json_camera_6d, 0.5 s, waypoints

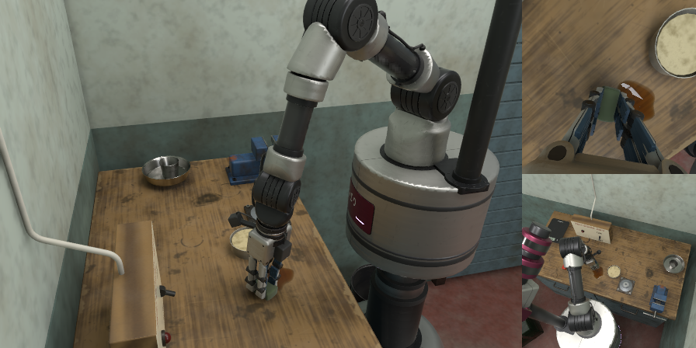R 3 239 1032, -11 81 57, 65 -38 66, 28. Camera 754, 0 -86 -50
{"arm": {"position": [0.003, 0.239, 1.032], "rotation": [-0.751, -0.445, 0.488, 0.652, -0.378, 0.658], "gripper": 0.028}}

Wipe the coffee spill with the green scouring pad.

{"arm": {"position": [0.070, 0.220, 1.066], "rotation": [-0.752, -0.443, 0.488, 0.651, -0.382, 0.656], "gripper": 0.025}}
